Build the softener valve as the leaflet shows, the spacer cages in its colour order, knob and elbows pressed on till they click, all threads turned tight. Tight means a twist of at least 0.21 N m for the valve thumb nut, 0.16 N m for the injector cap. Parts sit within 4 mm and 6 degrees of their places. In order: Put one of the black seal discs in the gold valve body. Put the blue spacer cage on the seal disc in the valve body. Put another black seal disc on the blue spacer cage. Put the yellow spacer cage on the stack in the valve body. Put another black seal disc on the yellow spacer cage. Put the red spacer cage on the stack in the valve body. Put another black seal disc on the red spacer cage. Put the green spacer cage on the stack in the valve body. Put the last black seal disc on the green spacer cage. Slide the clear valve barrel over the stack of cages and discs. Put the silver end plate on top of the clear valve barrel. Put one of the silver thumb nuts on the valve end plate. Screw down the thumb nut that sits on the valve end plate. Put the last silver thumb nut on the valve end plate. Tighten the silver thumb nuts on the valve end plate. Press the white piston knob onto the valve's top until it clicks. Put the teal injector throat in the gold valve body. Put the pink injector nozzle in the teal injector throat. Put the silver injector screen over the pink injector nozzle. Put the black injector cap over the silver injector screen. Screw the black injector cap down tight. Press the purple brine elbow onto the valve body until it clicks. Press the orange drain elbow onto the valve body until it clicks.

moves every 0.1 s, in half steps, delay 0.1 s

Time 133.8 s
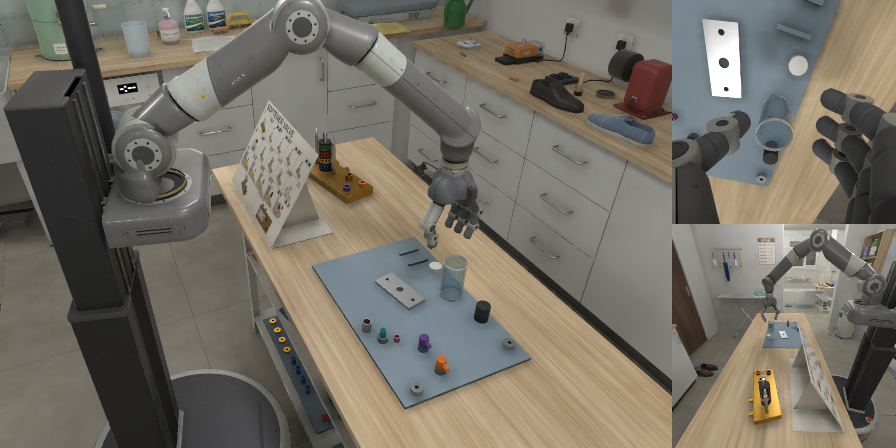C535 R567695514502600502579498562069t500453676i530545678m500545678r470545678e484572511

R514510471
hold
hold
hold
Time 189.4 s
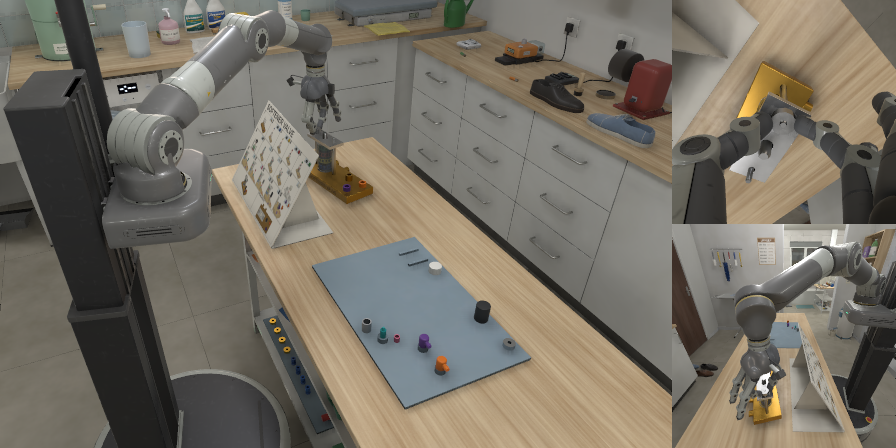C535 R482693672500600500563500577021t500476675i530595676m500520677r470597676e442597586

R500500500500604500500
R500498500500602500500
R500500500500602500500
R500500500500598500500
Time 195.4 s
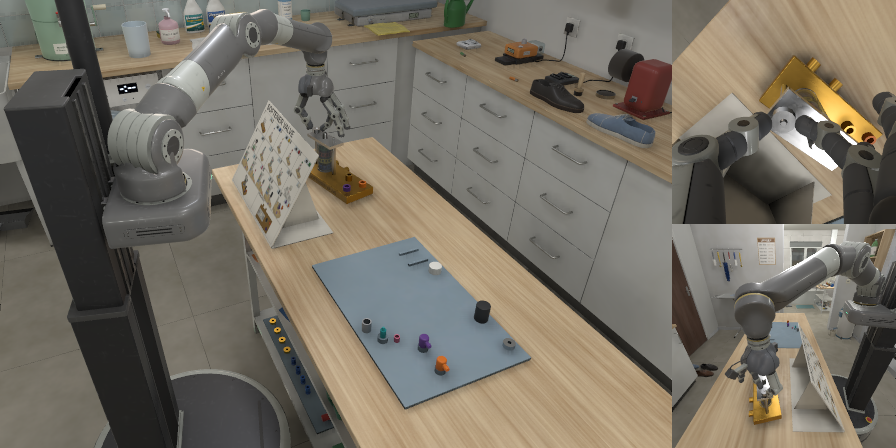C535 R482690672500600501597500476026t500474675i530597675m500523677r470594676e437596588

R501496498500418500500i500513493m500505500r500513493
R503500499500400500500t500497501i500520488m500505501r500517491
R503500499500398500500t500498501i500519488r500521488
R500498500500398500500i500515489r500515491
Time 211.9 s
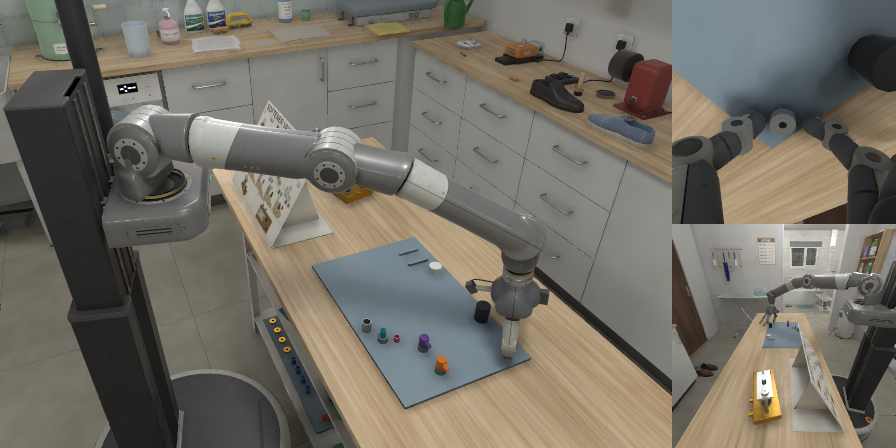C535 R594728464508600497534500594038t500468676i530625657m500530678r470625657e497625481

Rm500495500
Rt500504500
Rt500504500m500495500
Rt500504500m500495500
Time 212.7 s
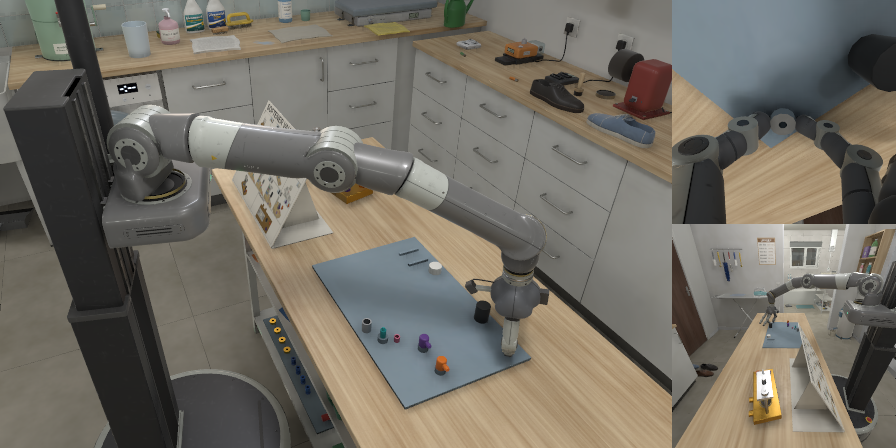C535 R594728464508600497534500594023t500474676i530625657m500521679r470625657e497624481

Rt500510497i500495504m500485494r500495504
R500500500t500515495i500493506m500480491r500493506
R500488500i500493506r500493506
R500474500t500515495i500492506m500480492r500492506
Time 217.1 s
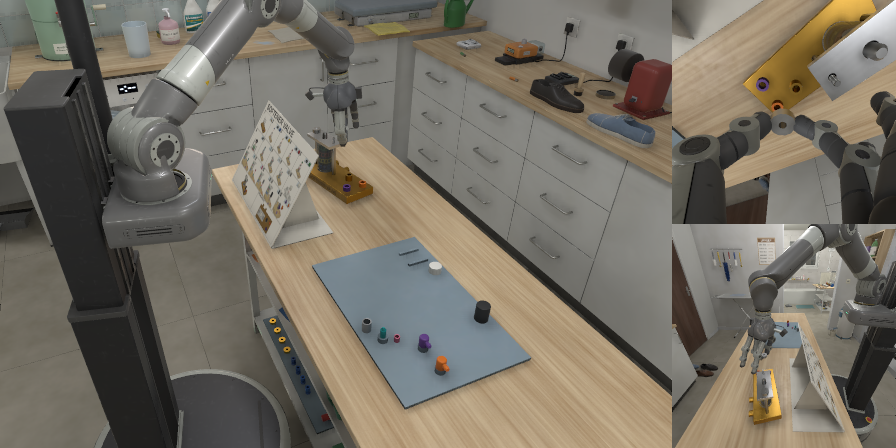C535 R501686643508600499511500599020t500476675i530594676m500519678r470595676e451573568

R466504566
R481504535
R495500513
hold
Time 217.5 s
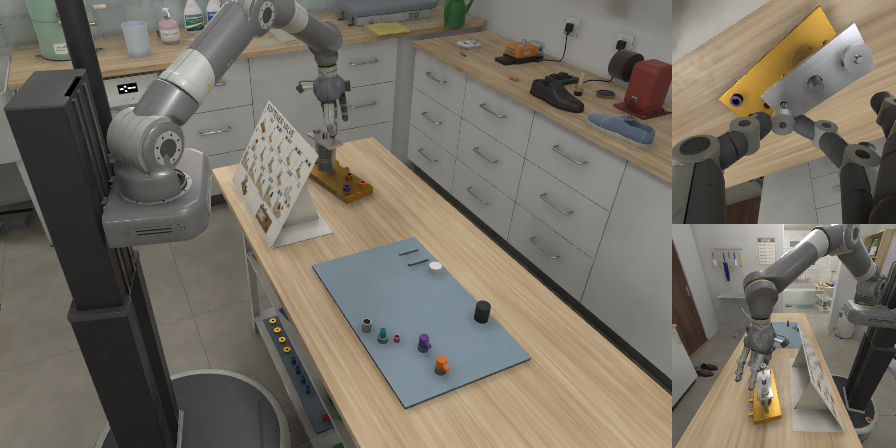C535 R496687653509600499511500599020t500476675i530594676m500519678r470595676e449578573

hold
R501512498503500499500
R501524498
R501530498
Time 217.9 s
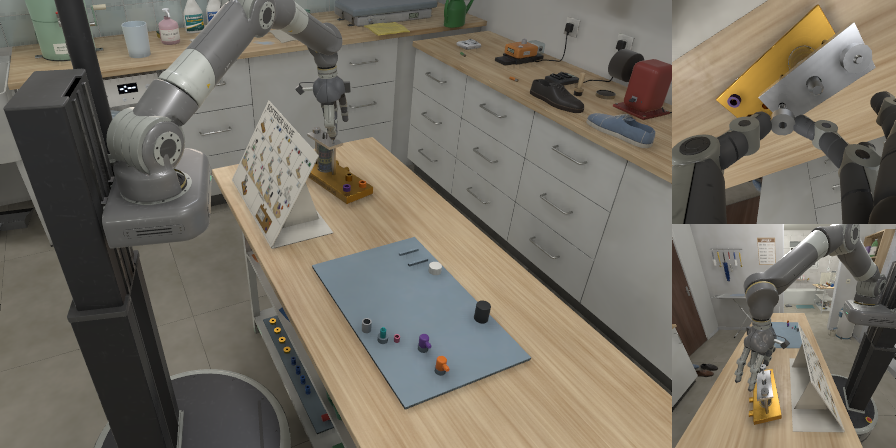C535 R496689653509600500511499599020t500476675i530594676m500519678r470595676e449579573

R500528500
R498518499
hold
hold
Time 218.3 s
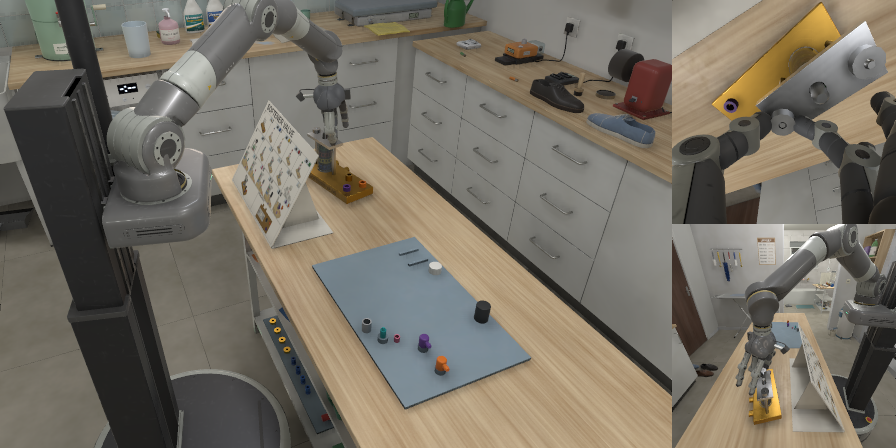C535 R496693653509600500510499599020t500476675i530594676m500519678r470595676e450580574

R498500499t500511496m500484494
R498498499501500503500t500504499m500495498
R501488498500500511500t500499500m500501500
R503480499499500517500t500498500m500502500
R503484499502500512500t500496500m500502500
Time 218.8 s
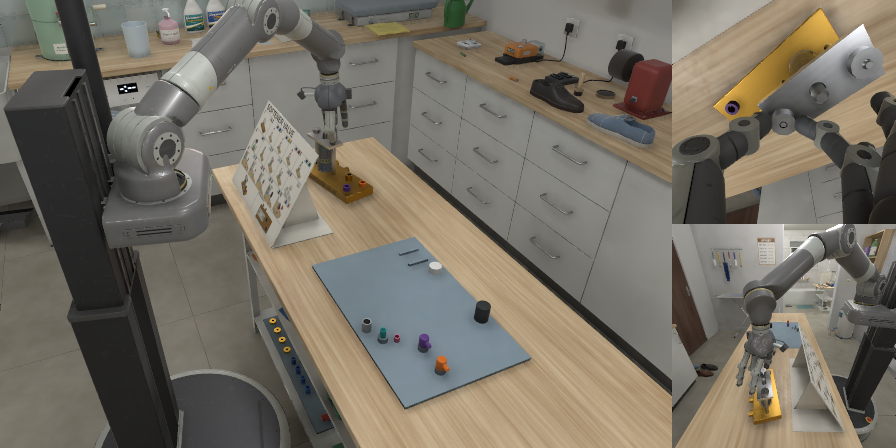C535 R496691653502600500511500599023t500475676i530594676m500521678r470595676e452582573

R501496498t500495500i500502499m500505500r500502499
R500508500i500515492m500507500r500515492
R502514501t500504500i500530481m500498500r500530481
R501512498499502502500t500504500
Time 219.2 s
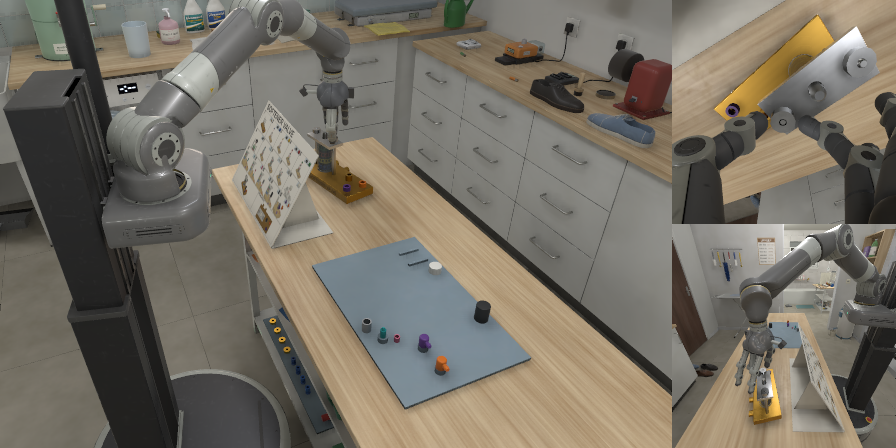C535 R496692653500600501510499599031t500471676i530608669m500526678r470609669e453583573

R502504496500504500500t500504500
R501498498500506500500t500501500m500498500
R500498500500506500500t500504499i500499501m500493498r500499501
R500500500500506500500t500508498i500494505m500488496r500494505
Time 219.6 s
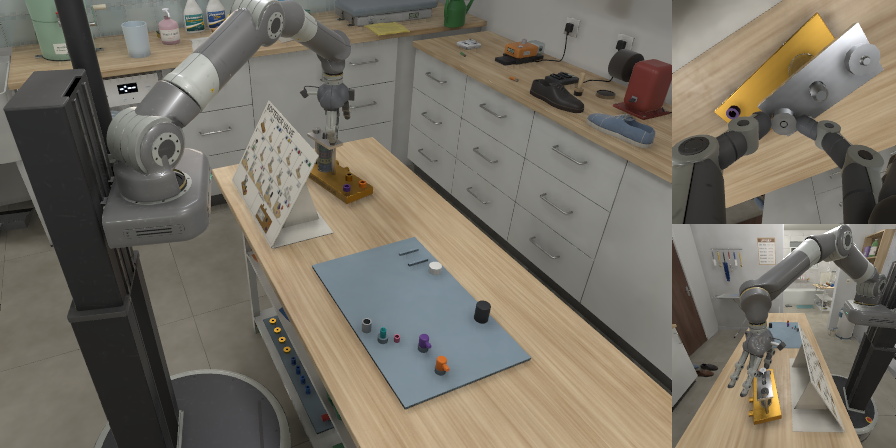C535 R497692653500600500515500599023t500475676i530624658m500521678r470624658e454583573

R501500498500512500500t500509497i500493506m500486495r500492506
R500500500500546500500i500492506r500492506
R500500500500584500500i500492506r500492506
R500500500500602500500i500492506m500488496r500492505
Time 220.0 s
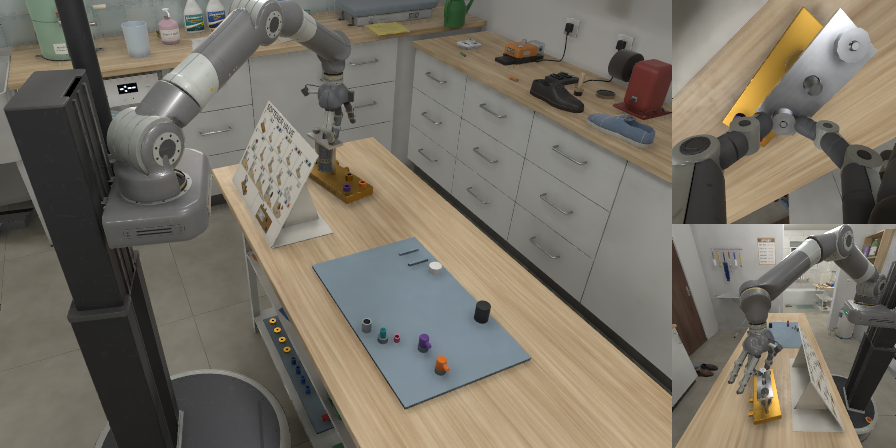C535 R497692653500600500548500588021t500476675i530615665m500521678r470615665e452583574

R500500500500604500500i500492505r500492505
R501498498500604500500t500507498i500492505r500492505
R501500498500602500500i500492505r500492505
R501500498500604500500i500492505r500492505
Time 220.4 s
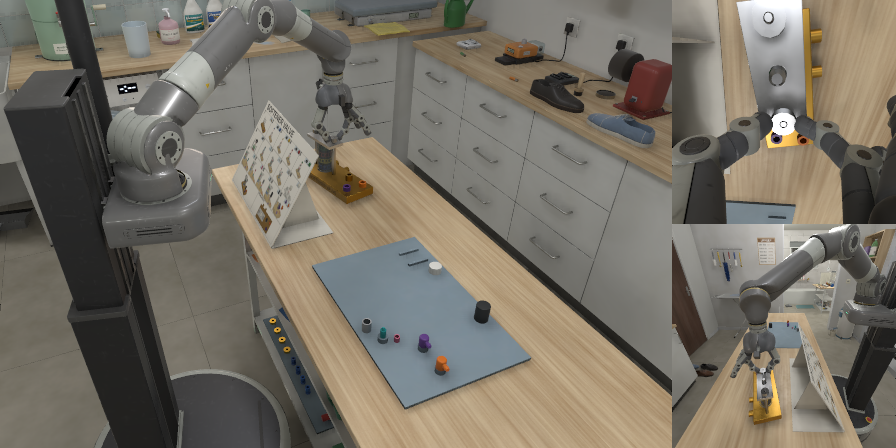C535 R497693653500600500596500527021t500476675i530606671m500521678r470605671e447583577

R501500498500606500500m500489496r500491504
R501500498500608500500r500494503
R499500497500608500500r500495502
R499500497500608500500m500490497
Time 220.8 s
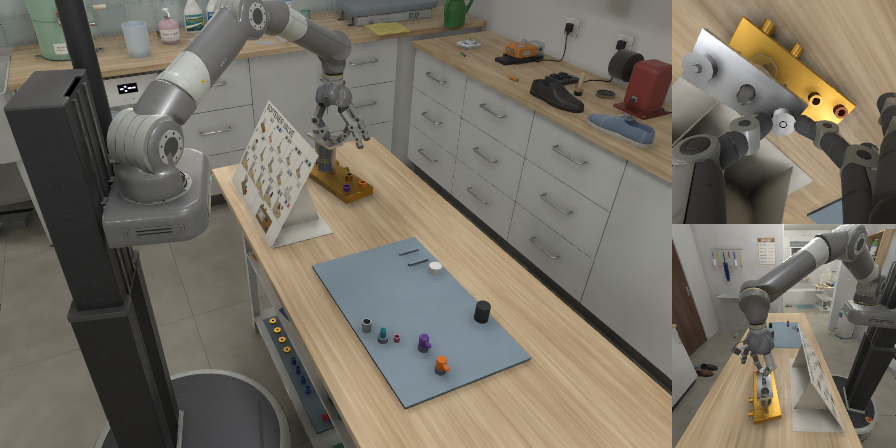C535 R497693652500600500585500447021t500476675i530600675m500520678r470597675e442584580

R499500497500608500500r500498501
R498500499500610500500
R498500499500608500500
R498500499500608500500
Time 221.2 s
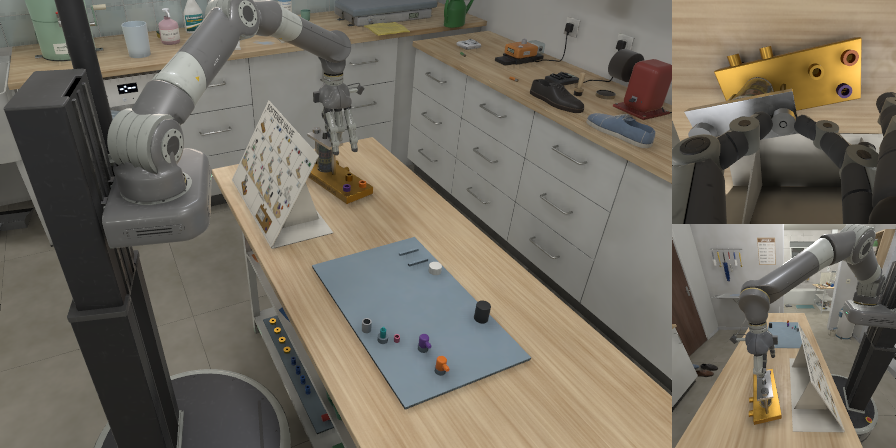C535 R497693652500600500506500400021t500476675i530600675m500520678r470595676e436585584

R498500499500608500500t500507498
R498500499500574500500m500491497
R498500499500528500500t500506498m500492497
Rt500503499m500496499
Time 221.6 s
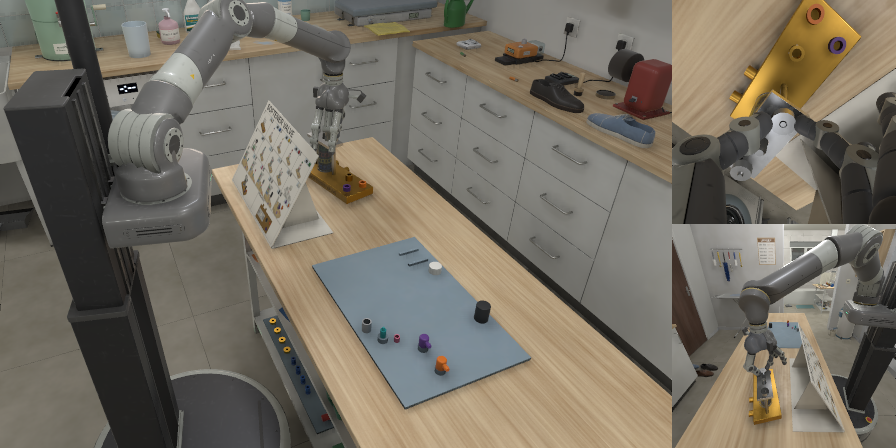C535 R496693652500600500463500407021t500476676i530600675m500520678r470595676e433587586

R500498500500500500500t500499500m500501500
R498492499t500498500m500502500
R499486497500498500500t500497500m500503500
R501486498500466500500t500496500m500504500
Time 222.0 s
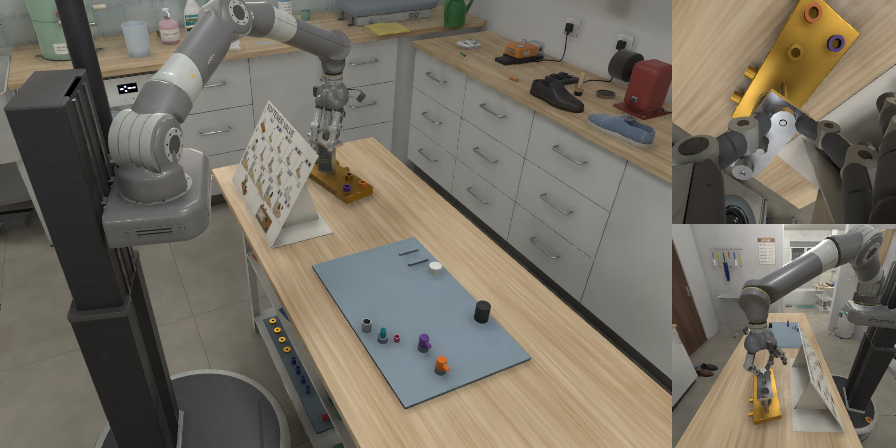C535 R496691652500600500466500406026t500473676i530600675m500523678r470595676e432586586

R503492499501420498500t500496500i500509494m500506500r500511494
R502498501501396498500t500496500i500514491r500519489
R500500500500394500500i500515490r500522486
R502500501498394499500i500516489r500518488
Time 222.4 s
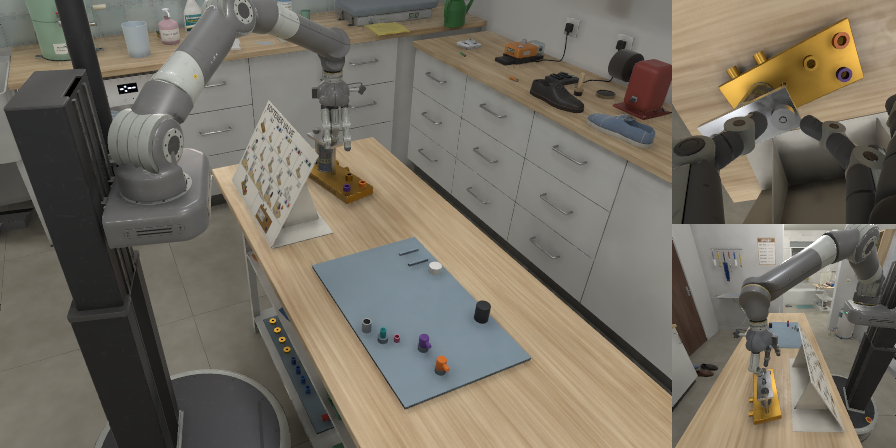C535 R496690652500600500532500405035t500469676i530611667m500528678r470611667e437583583

R502498501500394500500i500512491m500501500r500512491
R500498500500396500500i500508493r500507494
R501498498500396500500i500504496r500504497
R500500500500394500500
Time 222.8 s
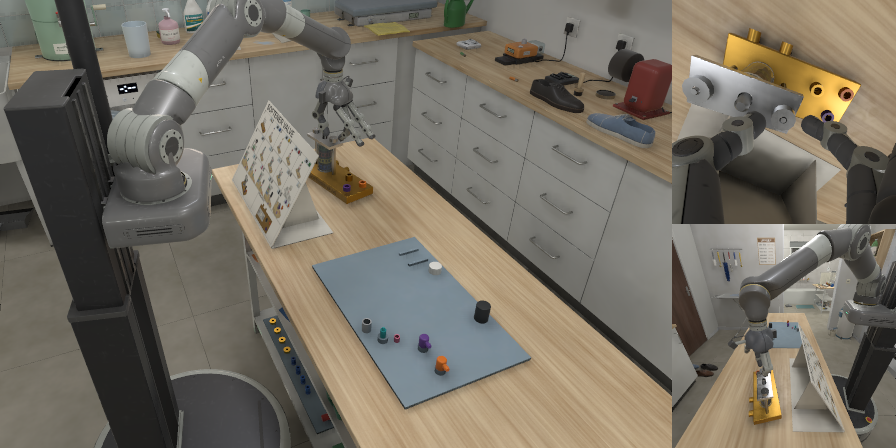C535 R497690652501600500591500458036t500469676i530621660m500529678r470623658e442582579

R500500500500396500500i500503497r500501499
R500500500500396500500i500503497
R500500500500396500500i500503497
R500500500500396500500i500503497
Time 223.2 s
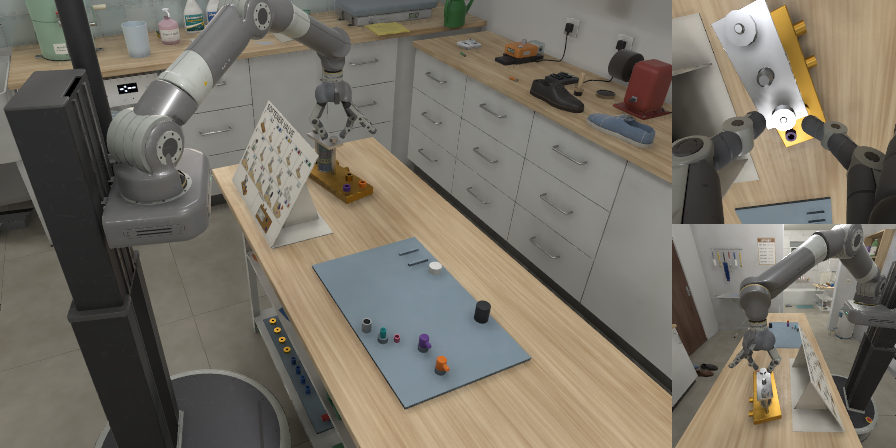C535 R497690653501600500593499538037t500469676i530619662m500529678r470620661e447581576

R500500500500396500500i500503497r500503497
R500498500500394500500i500503497r500503497
R500498500500394500500i500503497r500503497
R498502499498404499500i500504496r500503497
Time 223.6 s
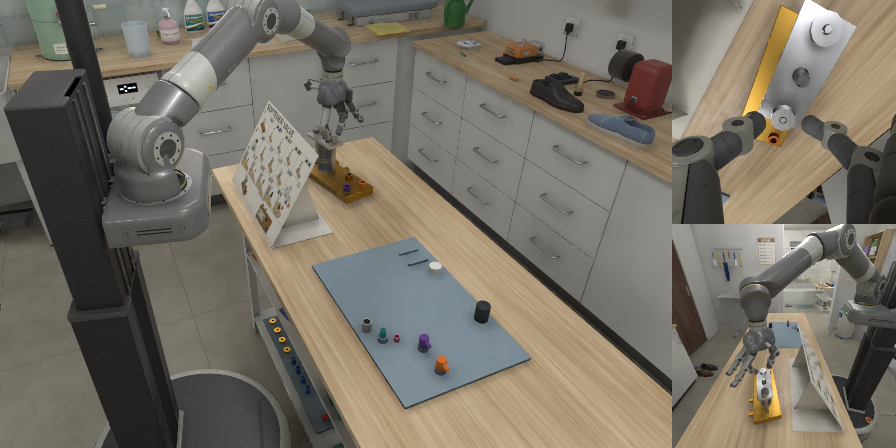C535 R497690653500600501536499593037t500469676i530616664m500529678r470618663e452582573

R498510499498442499500r500503497
R500516500500480500500t500504500i500509492m500496500r500507494
R501512498500500500500t500505500m500495500
R501504498500506500500m500495500
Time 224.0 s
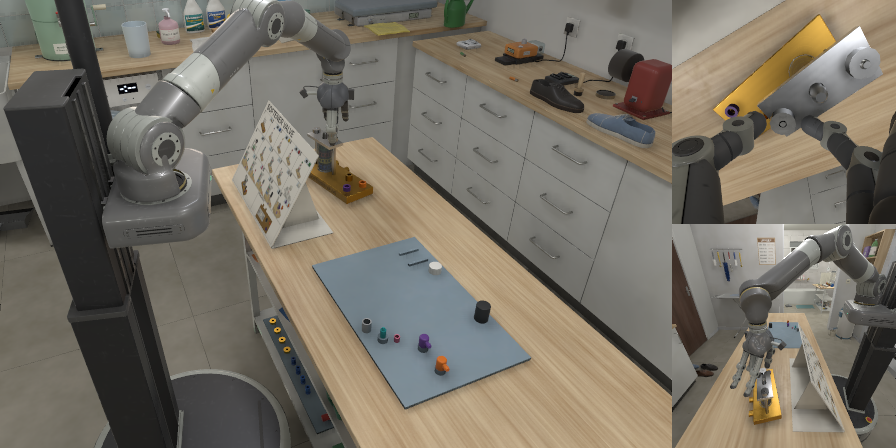C535 R497693653500600500510500599032t500471676i530618663m500526678r470621660e454583573

R500498500t500505500m500495500
Rt500501500m500499500
Rt500503499i500504497m500494498r500499500
Rt500507498i500500499m500489496r500496504
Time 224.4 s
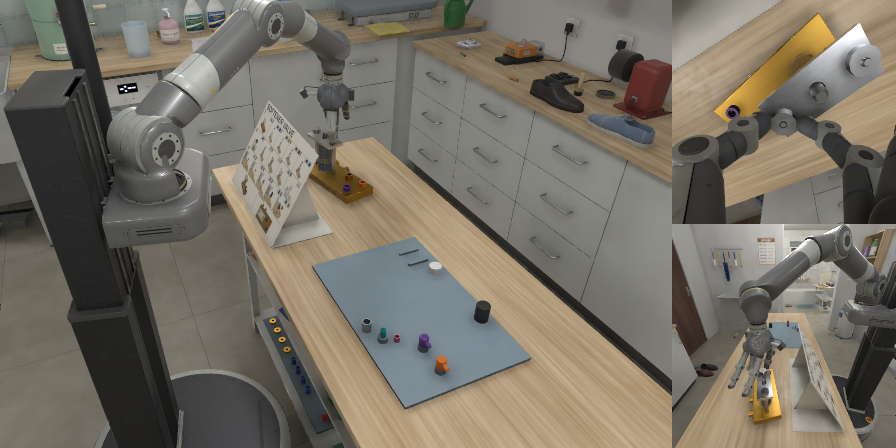C535 R497693653500600500512500599025t500474676i530620661m500522678r470624658e454583573

R500500500500508500500t500510497i500496503m500485495r500492507
R500500500500544500500i500492506r500492507
R501498498500584500500i500492506r500491507
R501498498500602500500i500492506r500492505
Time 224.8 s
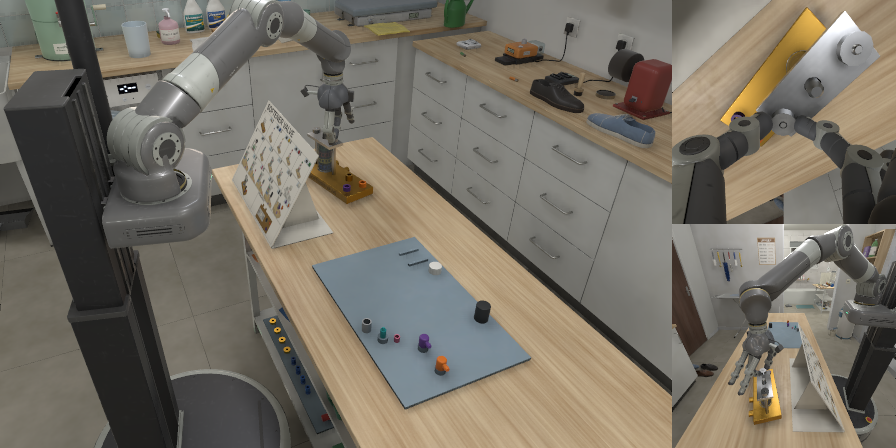C535 R497693653500600500553500585021t500476675i530613666m500520677r470612667e452583574

R501500498500606500500i500492505r500495503
R501500498502606501500i500492505
R501500498502604501500i500492505r500493504
R501498498500604500500i500492505r500493504
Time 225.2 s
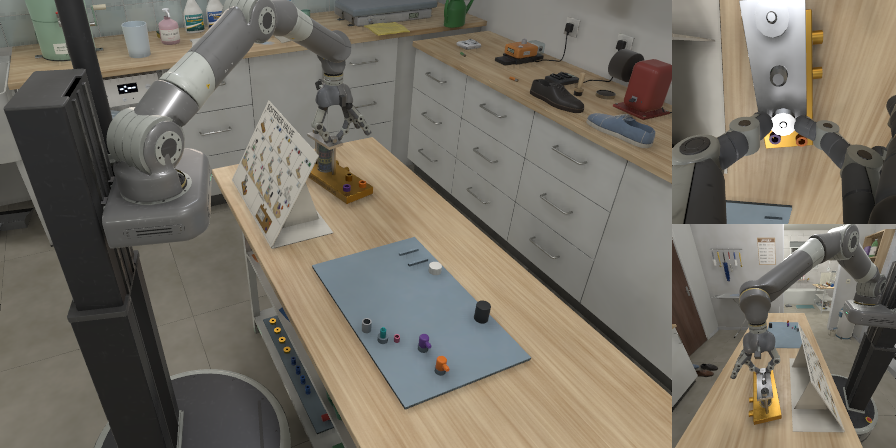C535 R497693653500600501596500529021t500476675i530605671m500520677r470607670e447583577

R499500497500604500500
R499500497500604500500r500495503
R499498497500604500500
R499500497500606500500
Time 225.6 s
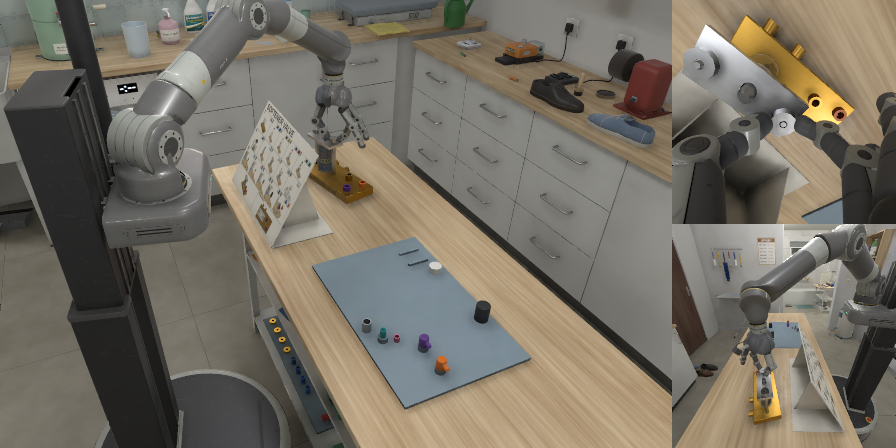C535 R497693652500600500587500451021t500476675i530599675m500520677r470600674e442583580

R498500499500608500500
R498500499500608500500
R498500499500608500500
R498500499500610500500
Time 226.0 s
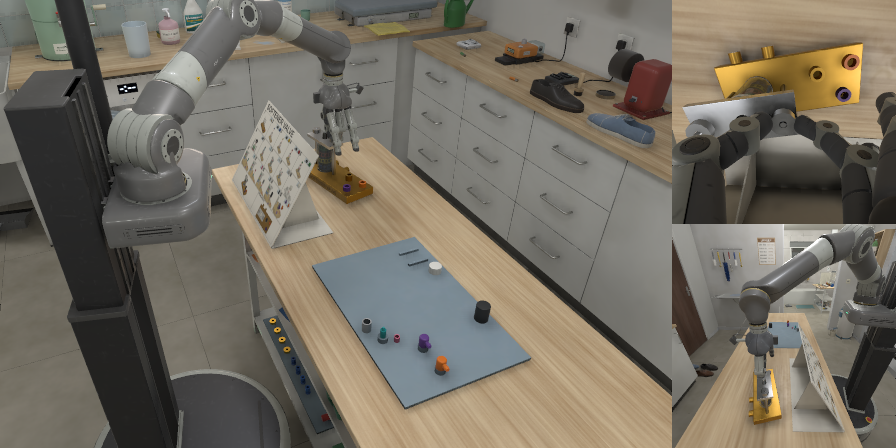C535 R497693652500600500522500402021t500476675i530599675m500520677r470599675e437585583

R498500499500610500500
R498500499500584500500
R498500499500540500500
R500498500t500504499m500494498
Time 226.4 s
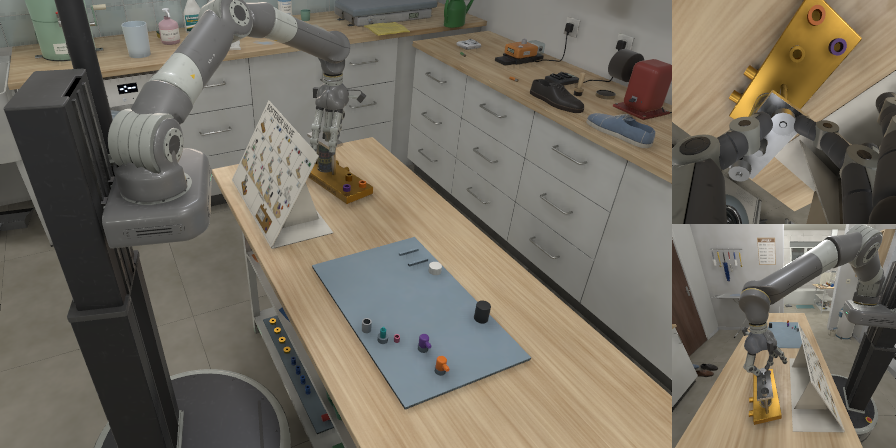C535 R496693652500600500462500407021t500476675i530599675m500520677r470599675e433587586

Rt500499500m500499500
R498492499t500498500m500501500
R498484499t500497500m500503500
R501484498500476500500t500497500m500504500
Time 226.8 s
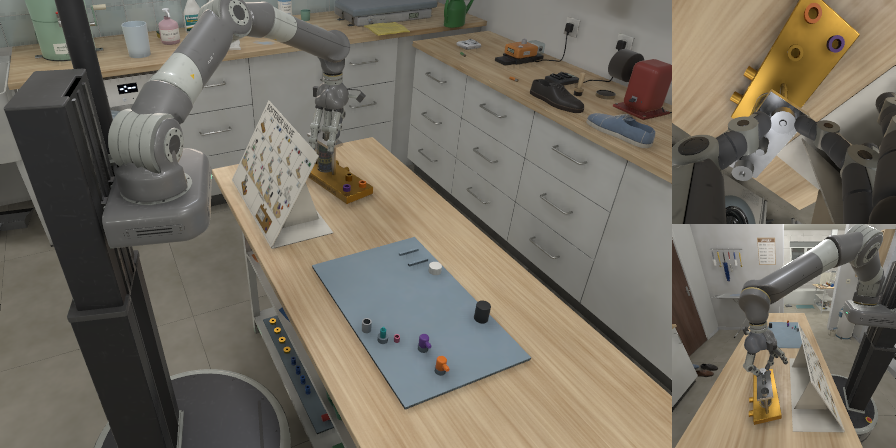C535 R496691652500600500462500407024t500474676i530599675m500522677r470599675e432586586

R503492499500436500500t500496500i500507496m500506500r500507496
R503498499500410500500t500496500i500514491m500505500r500514491
R503500499500402500500i500515491m500504500r500515491
R501500498500402500500i500514490r500514490
